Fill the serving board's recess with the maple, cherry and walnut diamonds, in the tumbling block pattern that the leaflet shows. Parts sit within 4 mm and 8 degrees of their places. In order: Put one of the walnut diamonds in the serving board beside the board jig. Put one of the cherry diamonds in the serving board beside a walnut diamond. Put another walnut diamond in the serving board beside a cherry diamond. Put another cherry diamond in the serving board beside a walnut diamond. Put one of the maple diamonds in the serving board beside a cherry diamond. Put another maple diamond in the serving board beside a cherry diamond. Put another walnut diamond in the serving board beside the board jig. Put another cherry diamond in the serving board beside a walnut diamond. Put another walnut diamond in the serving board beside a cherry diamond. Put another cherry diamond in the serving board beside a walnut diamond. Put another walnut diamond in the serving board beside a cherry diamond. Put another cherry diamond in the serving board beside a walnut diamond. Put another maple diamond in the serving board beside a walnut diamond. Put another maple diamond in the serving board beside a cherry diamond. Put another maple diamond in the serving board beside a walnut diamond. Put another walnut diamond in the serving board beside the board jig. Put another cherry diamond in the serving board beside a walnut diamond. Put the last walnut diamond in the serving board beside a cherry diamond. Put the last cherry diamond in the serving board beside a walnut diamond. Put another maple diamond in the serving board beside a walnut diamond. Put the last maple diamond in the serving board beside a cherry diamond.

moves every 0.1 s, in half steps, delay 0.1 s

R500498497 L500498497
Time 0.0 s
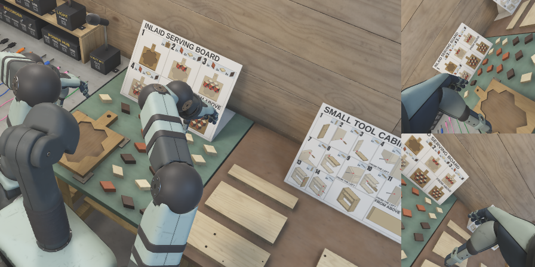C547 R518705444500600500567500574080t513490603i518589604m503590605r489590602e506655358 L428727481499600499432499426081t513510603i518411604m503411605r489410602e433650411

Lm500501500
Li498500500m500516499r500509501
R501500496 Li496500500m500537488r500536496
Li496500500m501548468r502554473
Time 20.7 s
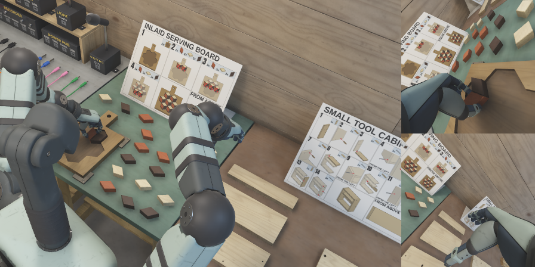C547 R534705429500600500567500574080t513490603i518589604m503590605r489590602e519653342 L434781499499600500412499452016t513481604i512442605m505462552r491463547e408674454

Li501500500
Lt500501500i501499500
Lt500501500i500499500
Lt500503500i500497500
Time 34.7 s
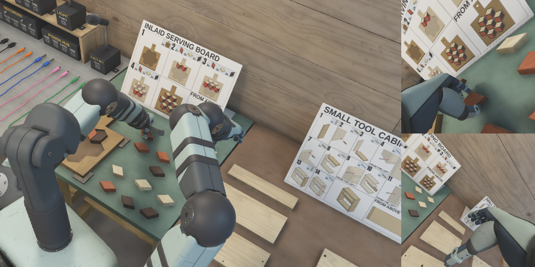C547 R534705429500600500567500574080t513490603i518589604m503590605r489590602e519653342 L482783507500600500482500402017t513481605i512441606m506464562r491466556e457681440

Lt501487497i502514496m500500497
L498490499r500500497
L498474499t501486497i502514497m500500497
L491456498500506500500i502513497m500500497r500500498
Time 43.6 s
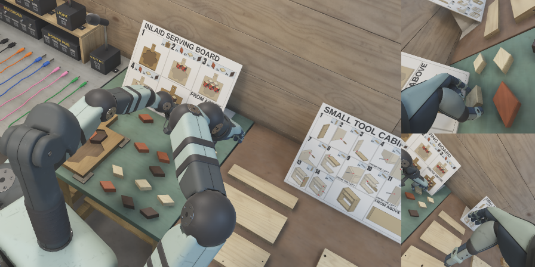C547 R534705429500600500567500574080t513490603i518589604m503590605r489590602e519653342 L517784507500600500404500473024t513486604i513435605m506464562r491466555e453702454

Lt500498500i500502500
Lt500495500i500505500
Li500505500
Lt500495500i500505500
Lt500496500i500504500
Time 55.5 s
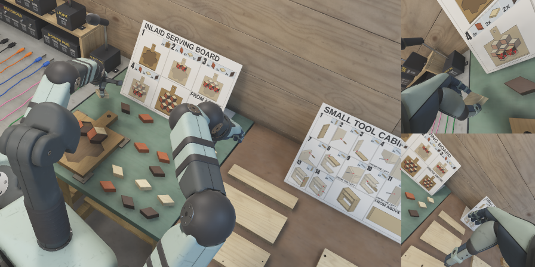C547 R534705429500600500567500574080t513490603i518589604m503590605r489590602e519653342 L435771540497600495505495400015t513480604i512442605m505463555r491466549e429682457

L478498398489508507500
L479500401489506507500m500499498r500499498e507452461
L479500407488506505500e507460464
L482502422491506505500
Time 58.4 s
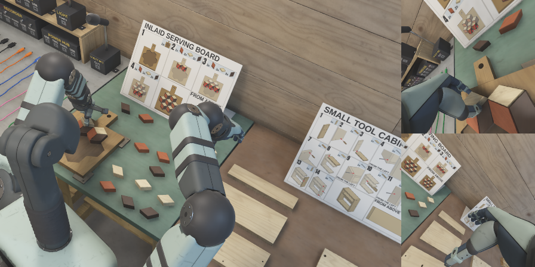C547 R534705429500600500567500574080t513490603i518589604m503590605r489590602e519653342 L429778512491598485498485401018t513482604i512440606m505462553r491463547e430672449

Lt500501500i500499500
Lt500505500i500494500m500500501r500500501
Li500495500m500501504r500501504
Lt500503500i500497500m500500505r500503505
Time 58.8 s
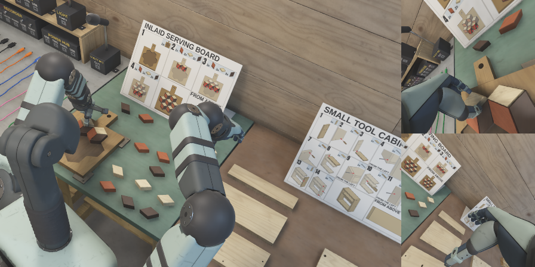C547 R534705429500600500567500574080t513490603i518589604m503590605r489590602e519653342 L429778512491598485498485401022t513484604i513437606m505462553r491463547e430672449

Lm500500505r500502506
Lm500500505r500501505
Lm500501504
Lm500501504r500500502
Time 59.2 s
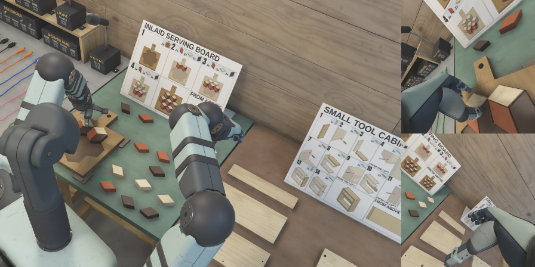C547 R534705429500600500567500574080t513490603i518589604m503590605r489590602e519653342 L429778512491598485498485401025t513486604i513435606m505463560r491466554e430672449

hold
Lm500500501
L503488497
L504470495500502500500
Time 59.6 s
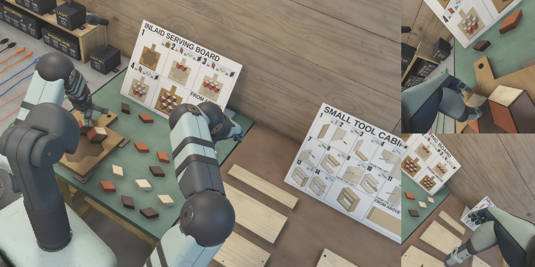C547 R534705429500600500567500574080t513490603i518589604m503590605r489590602e519653342 L429778512491598485498485401024t513486604i513436606m505464562r491466555e430671449

L523464485501510498500
L554470470503518497500
L579484459503524497500
L593494455503528497500
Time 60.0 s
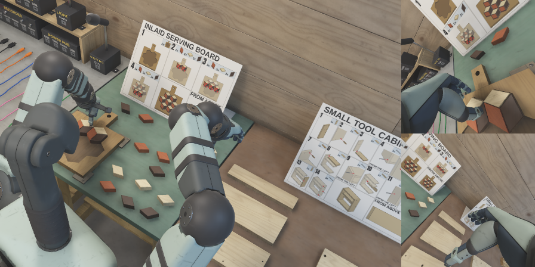C547 R534705429500600500567500574080t513490603i518589604m503590605r489590602e519653342 L439772507491599487486486402024t513486604i513436606m505464562r491466555e433666443

L595498452502530494500
L595500452502530494500
L594500451502530494500
L594500451502530494500
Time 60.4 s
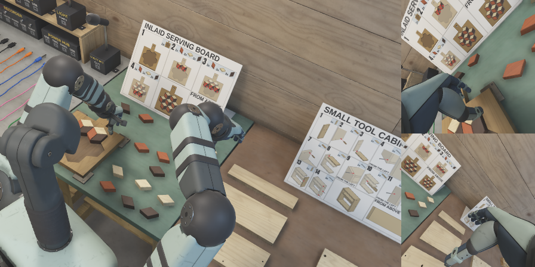C547 R534705429500600500567500574080t513490603i518589604m503590605r489590602e519653342 L459772497492599491465489407024t513486604i513436606m505464562r491466555e440665438

L595500452504528495500
L595502452503528497500
L595502452501530496500
L592500452502530494500
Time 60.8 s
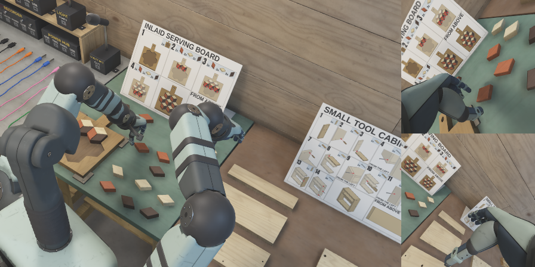C547 R534705429500600500567500574080t513490603i518589604m503590605r489590602e519653342 L479773488493600494445492417024t513486604i513436606m505464562r491466555e447666433

L592500452502530494500
L592500452502528494500
L592500452504528495500
L592500452504530495500
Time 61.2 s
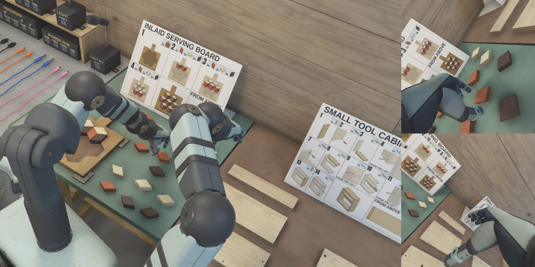C547 R534705429500600500567500574080t513490603i518589604m503590605r489590602e519653342 L499773478496600498429496430024t513486604i513436606m505464562r491466555e454668428

L591500454502530494500
L587502455501528496500e524522499
L572500464503522497500e515520507
L553500474503516497500
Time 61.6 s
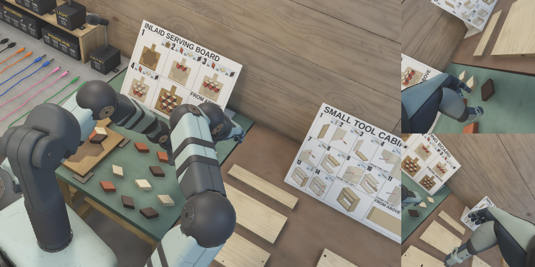C547 R535705429500600500567500574080t513490603i518589604m503590605r489590602e519653342 L517773469498600500416499445024t513486604i513436606m505464562r491466555e459672427

L530498483500510497500
L511498491
hold
L498498499501500498500
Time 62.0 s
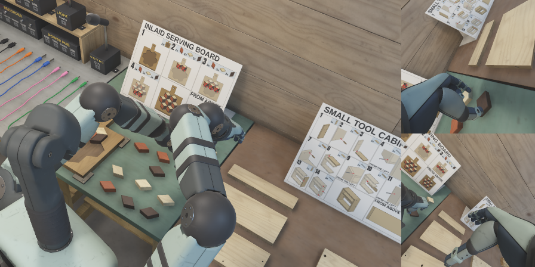C547 R534705429500600500567500574080t513490603i518589604m503590605r489590602e519653342 L521773467499600500414499449024t513486604i513436606m505464562r491466555e460673427

hold
hold
L497504500
L499514502
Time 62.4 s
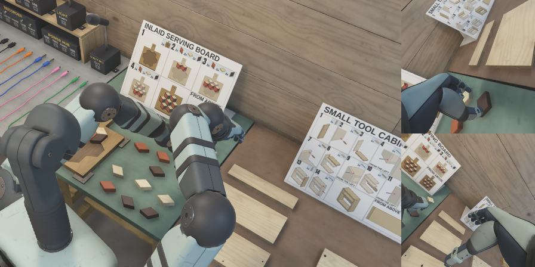C547 R534705429500600500567500574080t513490603i518589604m503590605r489590602e519653342 L521773467500600500414500449024t513486604i513436606m505464562r491466555e460673427

L499528502
L499538502500498500500
L499538502
L498530499
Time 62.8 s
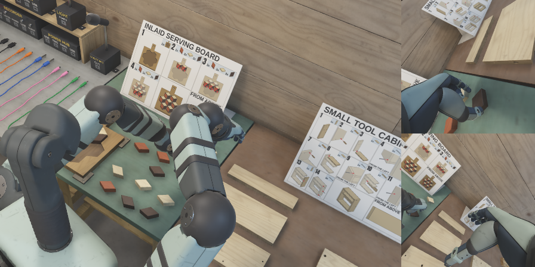C547 R534705429500600500567500574080t513490603i518589604m503590605r489590602e519654342 L521781467500600500414500448024t513486604i513436606m505464562r491466555e462678429

L498518499
hold
hold
hold
hold
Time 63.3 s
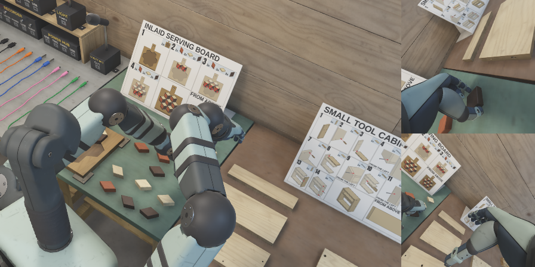C547 R534705429500600500567500574080t513490603i518589604m503590605r489590602e519653342 L521783467500600500414500448024t513486604i513436606m505464562r491466555e463680430

hold
L497500500
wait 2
Li500501500
Lt500496500i500505500
Lt500495500i500506500
Lt500495500i500506500
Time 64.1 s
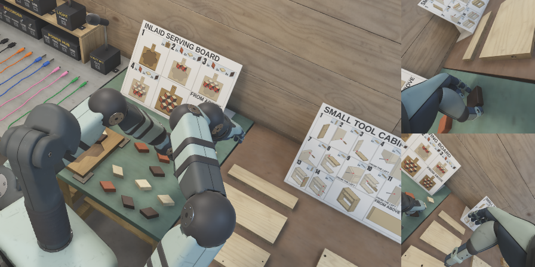C547 R534705429500600500567500574080t513490603i518589604m503590605r489590602e519653342 L521783468500600500414500448022t513485604i513438606m505464562r491466555e463680430

Lt500496500i500504500
Lt500499500i500502500
Lt500496499i501507498
Lt500490498i501512497m500500498r500500498
Lt501486497i502515496m500500497
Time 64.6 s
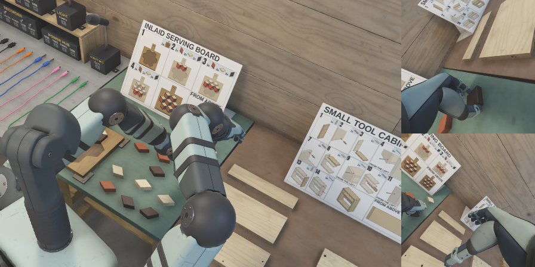C547 R534705429500600500567500574080t513490603i518589604m503590605r489590602e519653342 L521783468500600500414500448017t513482604i513442605m505464562r491466555e463680430

L498486499r500500498
L497468497t501484496i502514496m500500497r500500498
L480452502500492500500m500500497r500500498
L454444505500478500500r500500498
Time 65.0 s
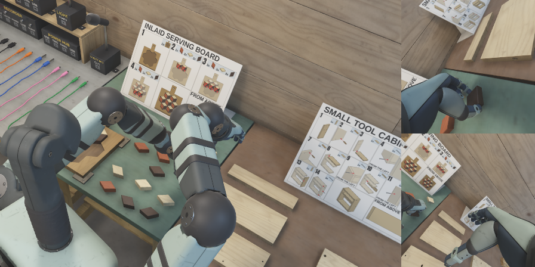C547 R535705429500600500567500574080t513490603i518589604m503590605r489590602e519653342 L521779468500600500415500448015t513481604i513443605m505464559r491466553e461676429

L424454509500468500500t501486497m500500497r500500498
L402478511500464500500
L391496515500462500500m500500497r500500498
L388500515500462500500
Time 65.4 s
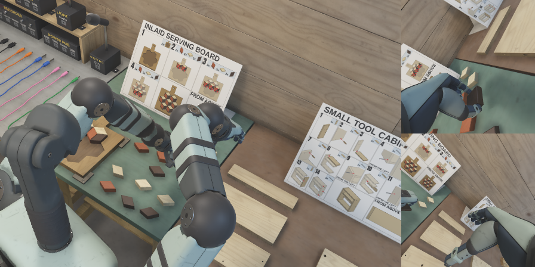C547 R534705428500600500567500574080t513490603i518589604m503590605r489590602e519654342 L504772470500600500429500430015t513481604i513443605m505463555r491466550e453666426

L388498515500462500500m500499498r500499498
L389498514500462500500
L389498514500462500500
L389498514500464500500t502486497i502513497r500499498
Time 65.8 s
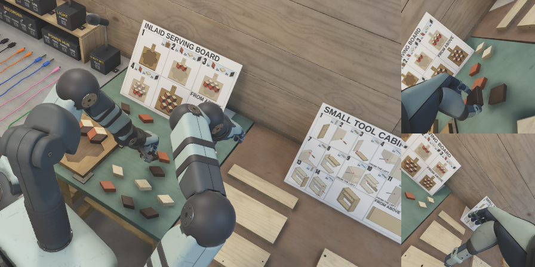C547 R534705429500600500567500574080t513490603i518589604m503590605r489590602e519654342 L481772474501600500451500413016t513481604i513443605m505463553r491465548e446662426

L389498514500462500500
L389498514502462501500
L392500514499464502500
L395500513500464500500t501488498i501512497
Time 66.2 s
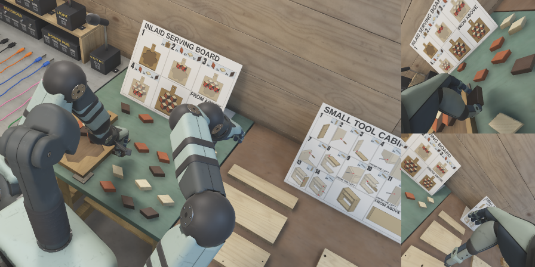C547 R534705429500600500567500574080t513490603i518589604m503590605r489590602e519654342 L457772477500600500476500403016t513481604i514443606m505463553r491464547e439659429

L413504510500470500500t501489498i500510497
L440512507502478501500t501490498
L467512501500486503500t501491498i501509498
L489506501t501492498i501508498
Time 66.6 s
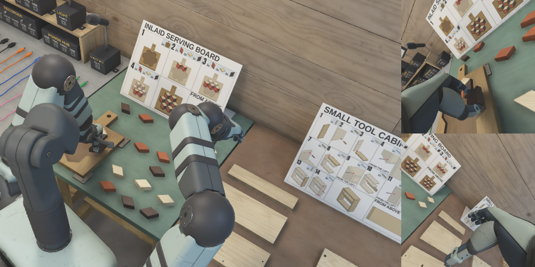C547 R534705429500600500567500574080t513490603i518589604m503590605r489590602e519654342 L441774480500600500496500400016t513481605i512443605m505463553r491464547e436660433

Lr500500501
L500498497
Lt501489498i502510498
L498498496500502500500t500487497i502512497
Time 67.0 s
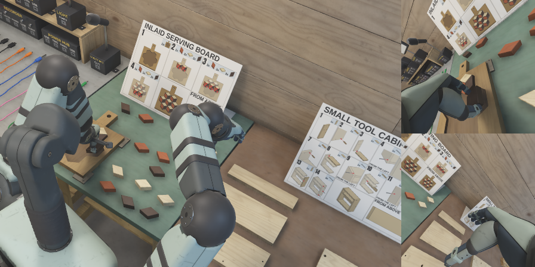C547 R534705429500600500567500574080t513490603i518589604m503590605r489590602e519654342 L441775480499600500497500400016t514482604i512443605m505463553r491464547e436660433

L497502497500504500500t500486497i502513497r500500499
L497504497500504500500
L497504497t501487497
L498504496t501488498i502512497
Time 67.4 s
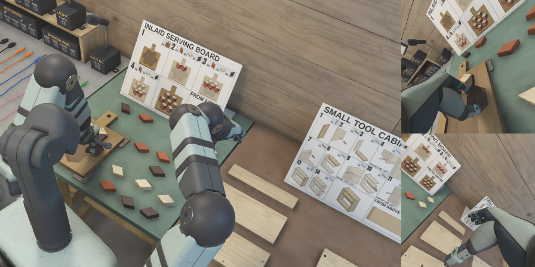C547 R534705429500600500567500574080t513490603i518589604m503590605r489590602e519654342 L440775480499600500495500400016t513481604i513443606m505463553r491464547e436660434

L500504497t501490498i502511497
L500506500t501491498i501510497
L502506501i501509497
L502508501i501509498
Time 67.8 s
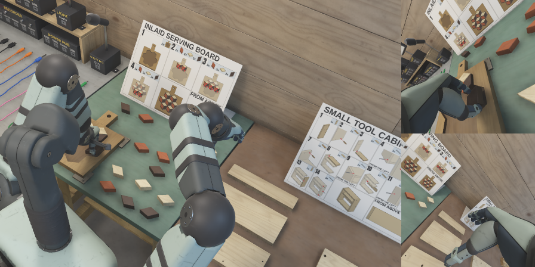C547 R534705429500600500567500574080t513490603i518589604m503590605r489590602e519654342 L440777480499600500495500400016t513482604i513443605m505463553r491464547e436662435

L500510500t501488498i502510498
L501510498t501485497i502514497
L501508496i502514496
L501508496t501487497
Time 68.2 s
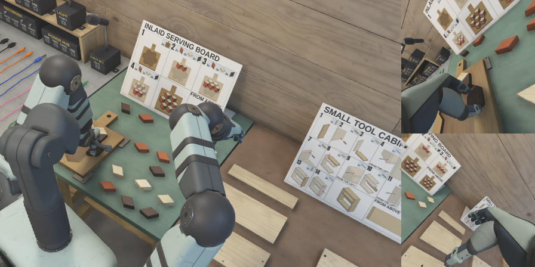C547 R534705429500600500567500574080t513490603i518589604m503590605r489590602e519654342 L440779480499600500495500400016t513481604i513443606m505463553r491464547e438664437

L500506497t500489498i501512497
L500504497t500490498i501510497
L500502497
Lt501491498i501509498
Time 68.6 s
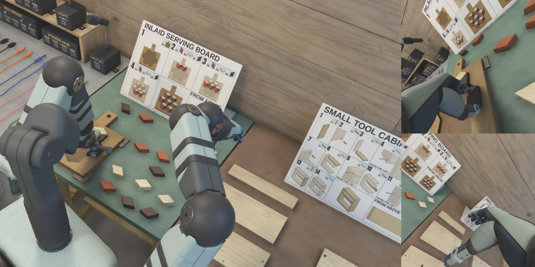C547 R534705429500600500567500574080t513490603i518589604m503590605r489590602e519654342 L441780480499600500495500400016t513481605i513443605m505463553r491464547e439665438

hold
Lt501488497i501511497
Lt500493499i501508499
Lt500499500i501502500
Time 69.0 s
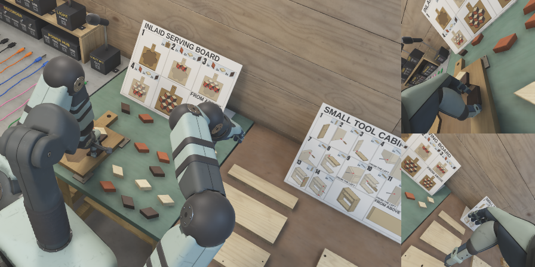C547 R534705429500600500567500574080t513490603i518589604m503590605r489590602e519654342 L441780480499600500495500400016t513481604i512443605m505463553r491464547e439665438

Lt500501500i501500500
Lt500501500i500499500
Lt500501500
Lt500501500i500499500
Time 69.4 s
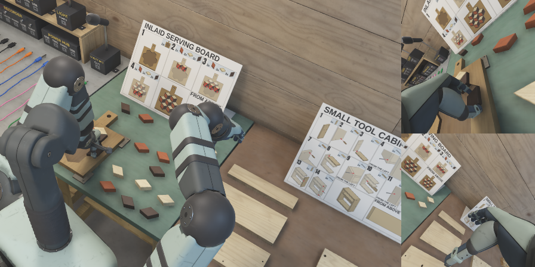C547 R534705429500600500567500574080t513490603i518589604m503590605r489590602e519654342 L441780480499600500495500400019t513483605i513441606m505463553r491464547e439665438

Lt500504500i500496500
Lt500505500i500494500m500501503r500501503
Lt500503500m500500505r500501504
Lt500501500m500500505r500501504
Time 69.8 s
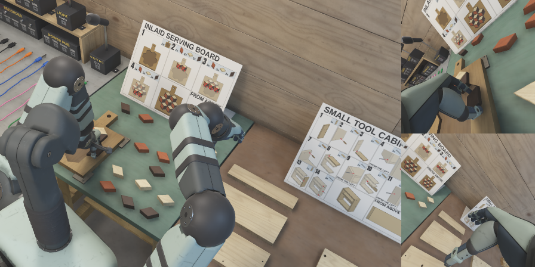C547 R534705429500600500567500574080t513490603i518589604m503590605r489590602e519654342 L441780480499600500495500400024t513487605i512437606m505463554r491465548e439665438

Lt500499500i500500499m500500505r500501505
Lm500500504r500501505
Lm500500504
hold
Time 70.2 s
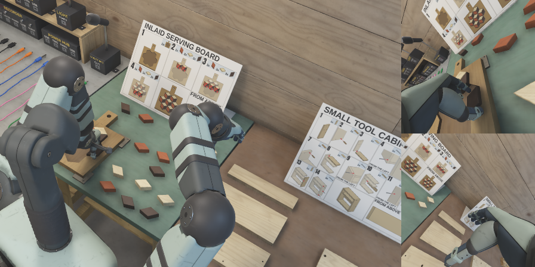C547 R534705429500600500567500574080t513490603i518589604m503590605r489590602e519654342 L441780480499600500495500400024t513486605i513436605m505463560r491466554e439665438

hold
L498482499r500500501
L504464498500502500500
L530456499500504500500
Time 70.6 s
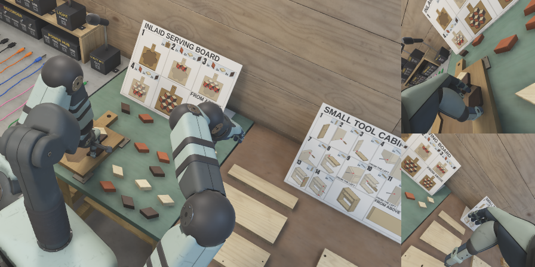C547 R534705429500600500567500574080t513490603i518589604m503590605r489590602e519654342 L441777480499600500495500400024t513486605i513436605m505463562r491466555e437662435

L560460500500506500500
L587476502502506501500
L602494502500508500500
L607502503500508500500
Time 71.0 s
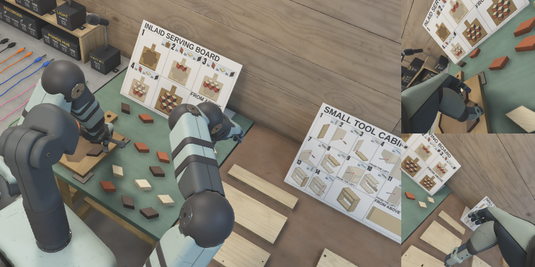C547 R534705429500600500567500574080t513490603i518589604m503590605r489590602e519654342 L457772481499600500490500401024t513486605i513436605m505463562r491466556e445661427

L607502503500506500500
L605502502501506498500
L604502501500508497500e538528498
L601502501498508499500e528528510
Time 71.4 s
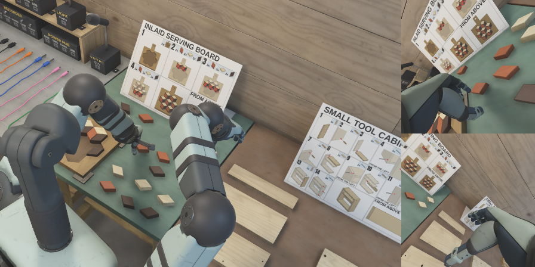C547 R534705429500600500567500574080t513490603i518589604m503590605r489590602e519654342 L480773481500600500485500401024t513486605i513436605m505463562r491466556e454666424

L593502505500506500500e529530509
L573500504501506498500e527526505
L551500501e515520507
L524498499e505512509
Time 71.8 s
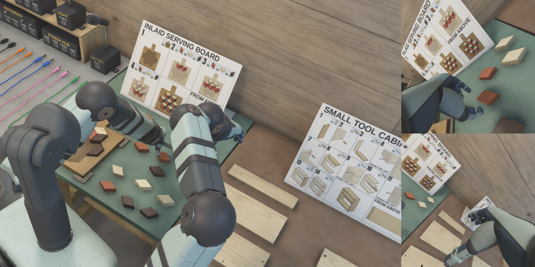C547 R535705429500600500567500574080t513490603i518589604m503590605r489590602e519653342 L496773482500600500481500402024t513486605i513436605m505463562r491466556e459671425

L507500498
L498498499
hold
L498500499
L500508500
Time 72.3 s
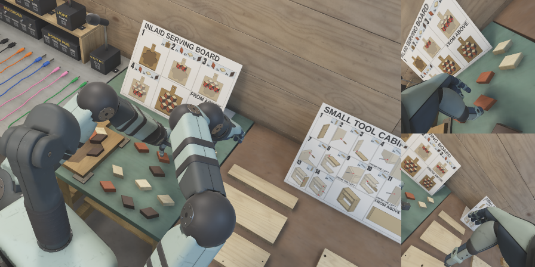C547 R534705429500600500567500574080t513490603i518589604m503590605r489590602e519653342 L497773482500600500481500402024t513486605i513436605m505463562r491466556e459671425

L500520500
L500532500500498500500
L500538500
L500534500500498500500
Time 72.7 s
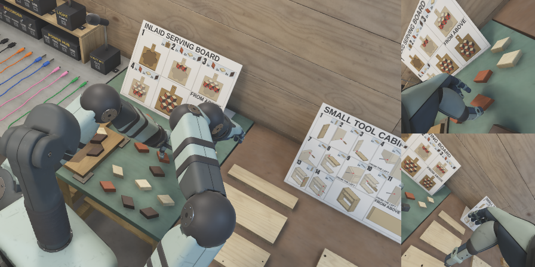C547 R534705429500600500567500574080t513490603i518589604m503590605r489590602e519653342 L498778482500600500482500402024t513486605i513436605m505463562r491466556e462675427

L500526500e505522519
L498514499
hold
hold
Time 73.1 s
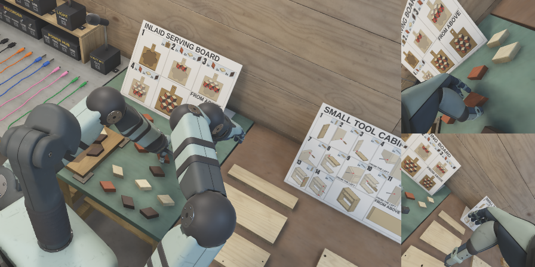C547 R534705429500600500567500574080t513490603i518589604m503590605r489590602e519654342 L498783483500600500483500401024t513486605i513436605m505463562r491466556e462678430

hold
Lt500498500i500501500
Lt500495500i500504500
hold
Lt500495500i500504500
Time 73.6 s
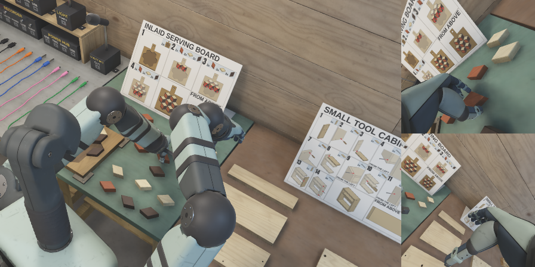C547 R534705429500600500567500574080t513490603i518589604m503590605r489590602e519654342 L498783482500600500483500401020t513483605i513439605m505463562r491466556e462678430

Lt500495500i500504500
Lt500498500i500501500
Lt500493498i501506499m500500499r500500499
L498498499t501488497i502512497m500500497r500500497
L498496499t501487497i502514497
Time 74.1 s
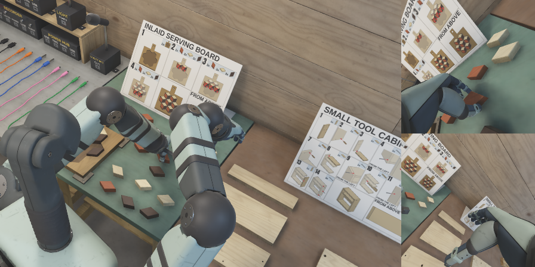C547 R534705429500600500567500574080t513490603i518589604m503590605r489590602e519654342 L498783482500600500483500402015t513479604i513440605m505463561r491466555e462678430

L498482499t501487497i502515497m500500497
L496466499500502500500m500500497r500500498
L481450497500510500500r500500498
L460444498500520500500i501513496m500500497r500500498
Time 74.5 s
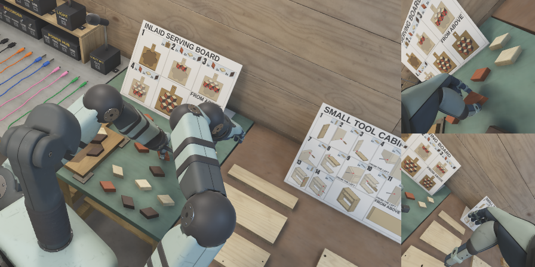C547 R535705429500600500567500574080t513490603i518589604m503590605r489590602e519653342 L497777482500600500480500402015t513480604i514442605m505463558r491466552e459673428

L435460500500528500500
L416482500500534500500m500500498r500500498
L409496499500536500500m500500498
L408498501500534500500
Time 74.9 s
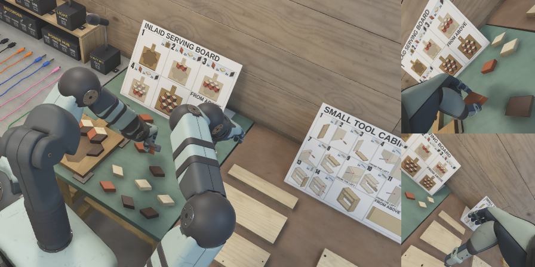C547 R534705429500600500567500574080t513490603i518589604m503590605r489590602e519654342 L481772483500600500458500409015t513480604i513442605m505463555r491466550e444664432

L408498501500534500500m500500498r500499498
L408498498500534500500
L408498498500534500500
L408498498502536501500
